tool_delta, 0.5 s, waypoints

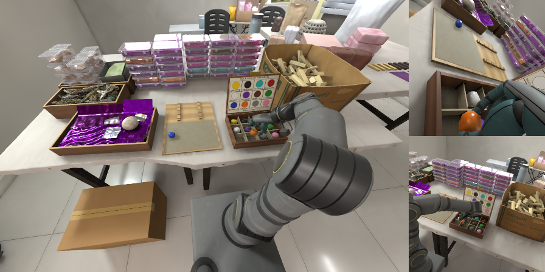R 221 457 392, 0 100 0, -79 0 61, 16, tips 13 19 105, 13 59 106, 5 37 53. Base. Camera 525, 0 78 63, 100 0 0

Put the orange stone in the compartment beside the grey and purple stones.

R500500542501500501484t500504499i500496500m500499501
